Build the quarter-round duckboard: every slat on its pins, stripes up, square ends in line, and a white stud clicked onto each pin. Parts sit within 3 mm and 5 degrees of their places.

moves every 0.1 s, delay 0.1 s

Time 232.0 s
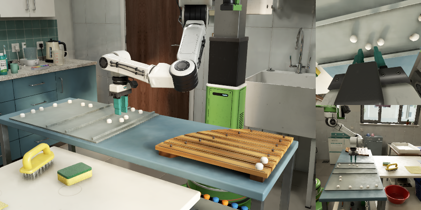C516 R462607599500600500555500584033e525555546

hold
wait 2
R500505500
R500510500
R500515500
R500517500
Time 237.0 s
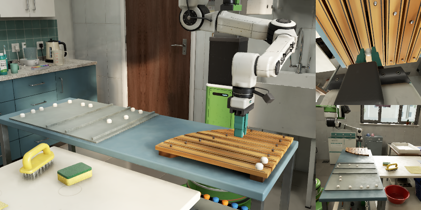C516 R572599506500600500555500584021e619519571

R538502467e494502492
R533504472e493504491
R522507482
R511508491
R504506497
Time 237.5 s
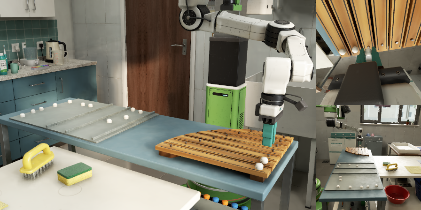C516 R589601492499600500555500584021e616520568

R501502499
hold
hold
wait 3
R500504500
R500508500
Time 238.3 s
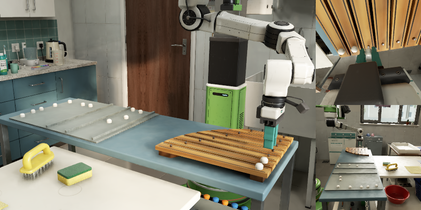C516 R589602492500600500555500584021e616521567

R499511500
R499511500
R500510500
R500508500
R500506500
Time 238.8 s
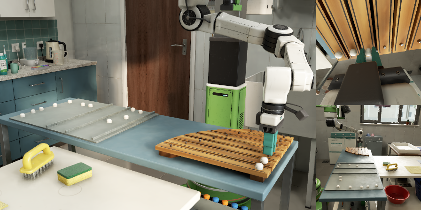C516 R589608492500600500555500584021e614525567

R500505500
hold
hold
hold
R500503500
R500507500
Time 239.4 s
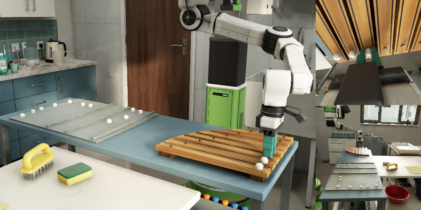C516 R589609492500600500555500584021e614526567

R500508500
R500508500
hold
hold
R500505500
R500502500
R500500500
R500498500
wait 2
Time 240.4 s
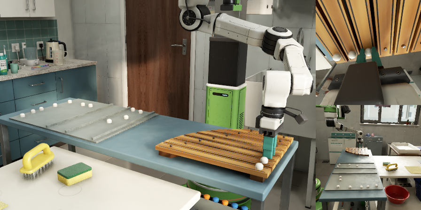C516 R589610492500600500555500584021e614527567

R500497500500500500512
hold
hold
hold
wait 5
R499494500
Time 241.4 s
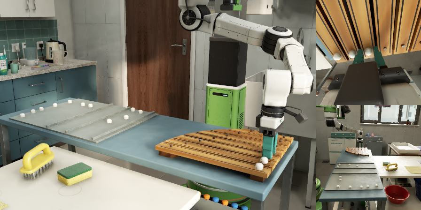C516 R589609492500600500555500584033e614526567

R497486502e503490500
R488482512e508485505
R478483523e510488509
R469489531e510491511
R463496536e508495510
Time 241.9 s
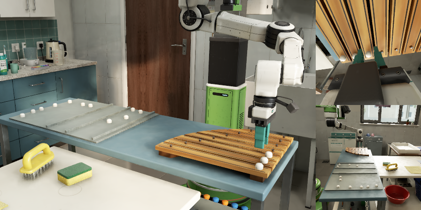C516 R583602498500600500555500584033e617522569

R461500539e506498508
R460500538e503499504
R460499538
R460500539
R461500539
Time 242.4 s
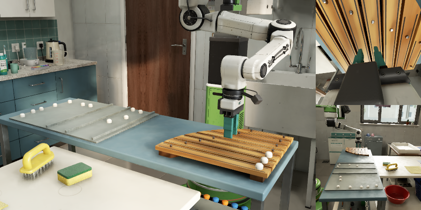C516 R562602518500600499555500584033e620520573

R460500538
R460500538e490505488
R461500538
R461499538
R460499539
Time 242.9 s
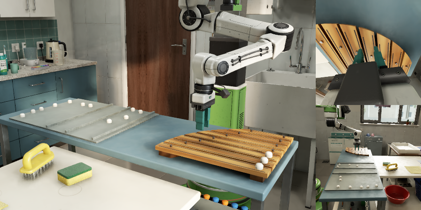C516 R541602538500600499555500584033e616523568

R460500539
R461500538
R461500538
R461500538
R460499538
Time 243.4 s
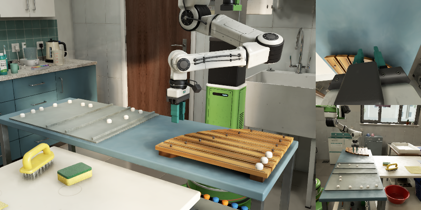C516 R519602558500600500555500584033e603532557

R460499538
R461500539
R461500538
R461500538
R460500538e435521490
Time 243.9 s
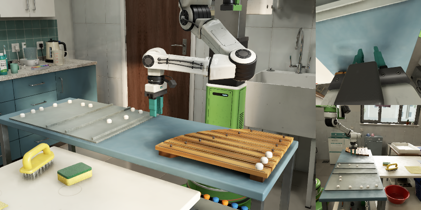C516 R498602579500600500555500584033e577545546

R461500539e430508488
R461499539e429506494
R461499538e429503499
R461501537e431500503
R465505533e443503509
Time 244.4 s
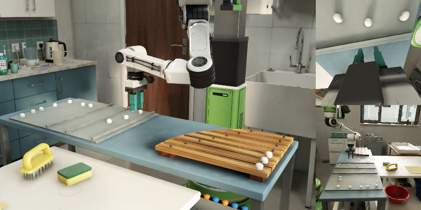C516 R477602599500600500555500584033e540551542

R472509528e458509514
R482511518
R491511509
R497506503
hold
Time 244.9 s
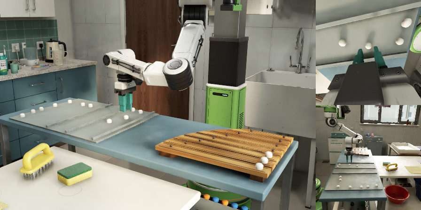C516 R466607609500600500555500584033e520554547

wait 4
R500500500
hold
hold
R500505500
R500510500
R500515500
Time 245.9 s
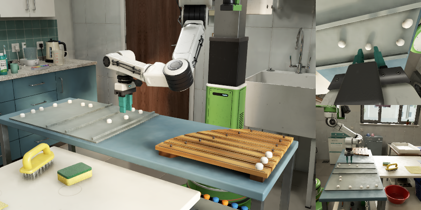C516 R466609609500600500555500584033e520555547

R500516500
R500515500
R500512500
hold
R500502500
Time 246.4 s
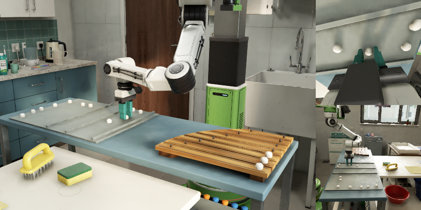C516 R466616609500600500555500584033e522558548

hold
R500500500500500500467
hold
hold
hold
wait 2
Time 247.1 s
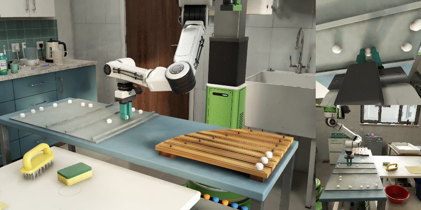C516 R466616609500600500555500584021e522558548

hold
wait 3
R500492500
R500483500
R503469498
R507460495
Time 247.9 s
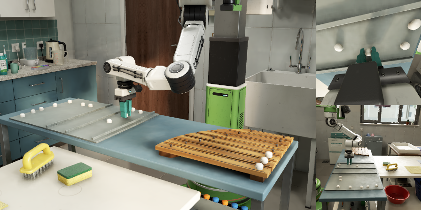C516 R466613609500600500555500584021e522557548

R520465484
R533478473
R541490466e559481481
R543497464
R544499464
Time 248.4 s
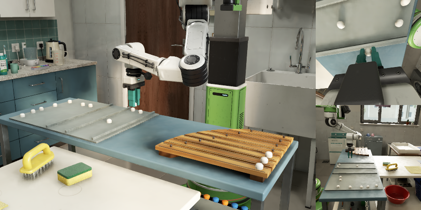C516 R478599599499600500555501584021e537549540

R544500464
R543500464
R543500464
R544499464
R544499464
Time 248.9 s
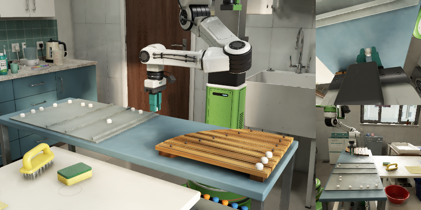C516 R502599580500600500555500584021e575536541

R543500464
R543500464
R543500464e549483536
R543499464e544492540
R543499464e537489537
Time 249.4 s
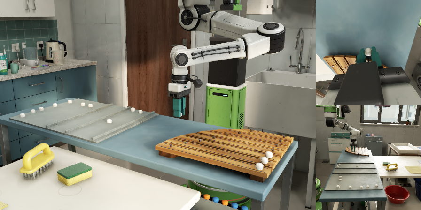C516 R525599561500600500555500584021e606522557

R543500464e529484531
R543500464
R544500463
R543500464
R543500464
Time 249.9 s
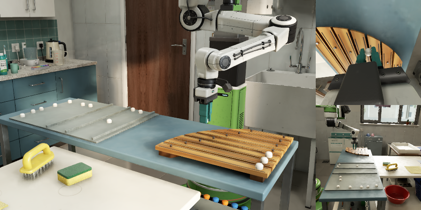C516 R548599541500600500555500584021e621516573

R543500464
R544500464
R543499464e503496505
R543499464e502497503
R543500464e499499498
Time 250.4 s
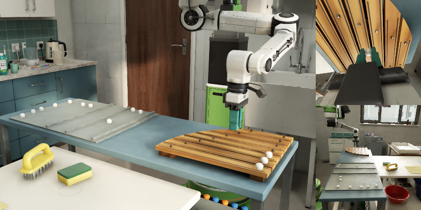C516 R572599522500600500555500584021e625513580

R542501465
R539502467
R534504472
R522507481
R511508490
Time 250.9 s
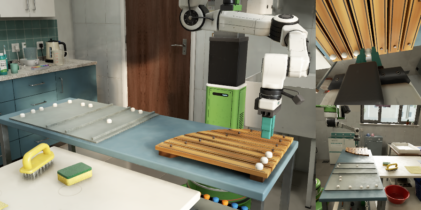C516 R593600505500600500555500584021e623516577

R504506497
R501502500
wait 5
R500500500
hold
hold
hold
R500504500
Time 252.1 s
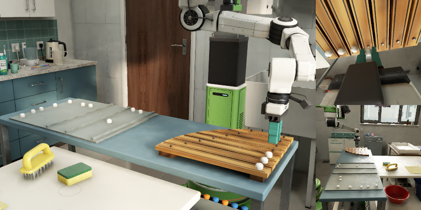C516 R596602502500600500555500584021e622518576

R500509500
R500511500
R500511500
R500510500e498504498
R499508500e498502497
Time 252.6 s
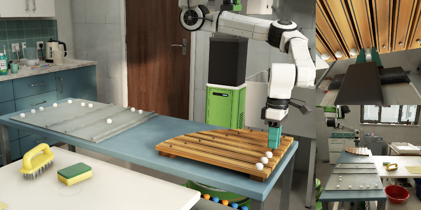C516 R596607502500600500555500584021e622520576

R500506500
R500505500
hold
hold
hold
R500504500
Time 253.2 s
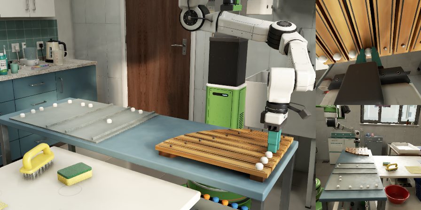C516 R596610502500600500555500584021e621522575

R500507500
R500507500
R500508500
R500509500
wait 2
R500505500
R500502500
R500500500
R500498500
hold
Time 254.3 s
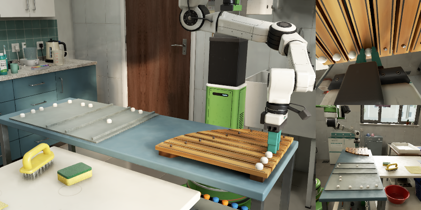C516 R596610502500600500555500584021e621522576

hold
R500497500500500500512
hold
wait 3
R500501500
hold
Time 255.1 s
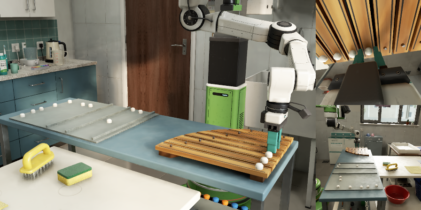C516 R596609502500600500555500584033e621522576

hold
hold
R500492501
R497485503
R487482512e506486506
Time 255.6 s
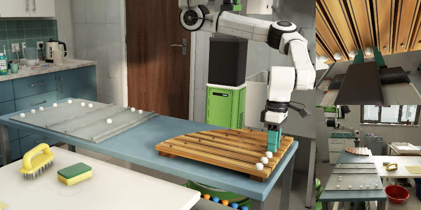C516 R596607502500600500555500584033e621522576

R474484523e507485508
R466490531e507487509
R461497536
R458499538
R458499538
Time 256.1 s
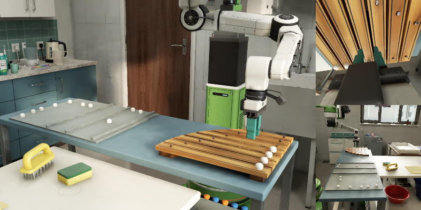C516 R580602516500600499555500584033e624515580

R458500538e499499498
R458500538e497499494
R458500537
R458500538
R458500538
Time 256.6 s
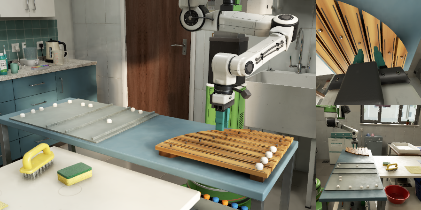C516 R558602536500600499555500584033e624515579

R458499538
R458499538
R458500537
R458500537
R459500538
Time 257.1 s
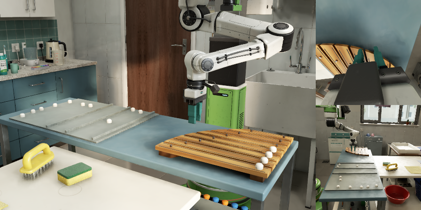C516 R535602556500600500555500584033e616523569

R459500538
R458500538
R459499539
R461499540
R463500542
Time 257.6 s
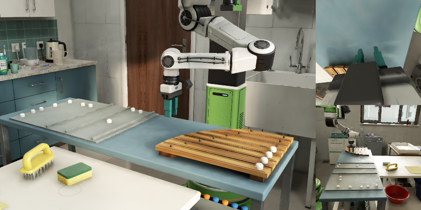C516 R513602576500600500555500584033e595538553

R465500545
R468500546e428519483
R471500548e419503479
R474500549e412496484
R476499551e410498495
